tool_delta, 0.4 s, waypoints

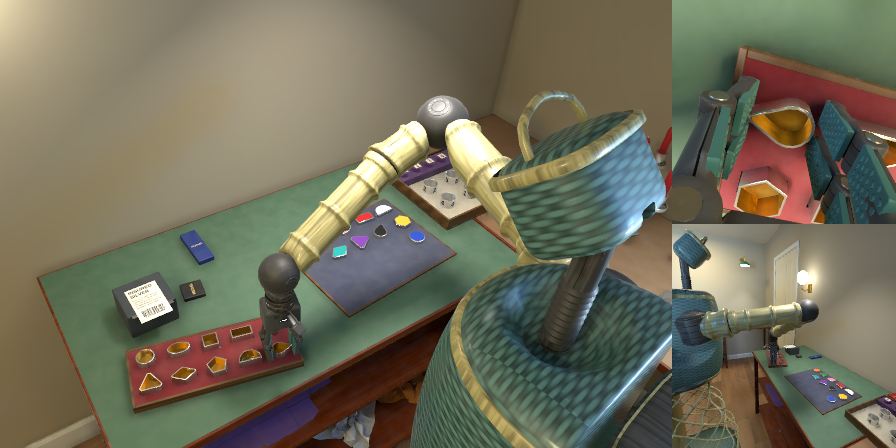R -77 1112 877, 0 100 -1, -94 0 -34, 49. Camera 1156, 3 65 76, 100 -4 0

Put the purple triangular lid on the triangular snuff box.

R466465466500500522507
